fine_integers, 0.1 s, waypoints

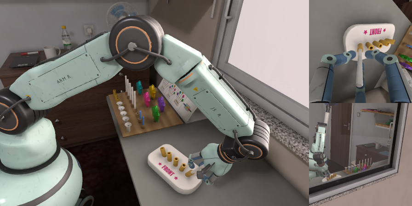R 287 -411 105, 7 45 -89, 61 68 40, 25, tips 0 -20 146, 18 10 147, -18 10 146. Base. Camera -148 -546 652, 66 51 -56, 62 -78 3
28736,-41080,10492,-9855,-28034,-7122,2468,0,-2045,14648,1755,1009,14650,-1777,984,14639,0,0,0

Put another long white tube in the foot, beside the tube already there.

28241,-43991,16488,-9857,-28034,-7121,2569,0,-2098,14647,1832,1028,14653,-1848,1036,14644,30,3,7
